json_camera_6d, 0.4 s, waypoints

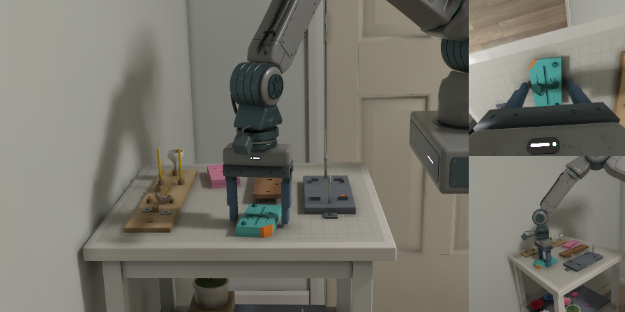R 43 100 1150, 3 97 26, -97 -3 22, 78. Base. Camera 1242, -4 -96 -26
{"arm": {"position": [0.043, 0.100, 1.150], "rotation": [-0.224, 0.258, -0.940, -0.974, -0.030, 0.224], "gripper": 0.078}, "base": [0.000, 0.000, 0.000]}

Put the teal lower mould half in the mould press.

{"arm": {"position": [0.042, 0.100, 1.150], "rotation": [-0.224, 0.258, -0.940, -0.974, -0.030, 0.224], "gripper": 0.053}, "base": [0.000, 0.000, 0.000]}
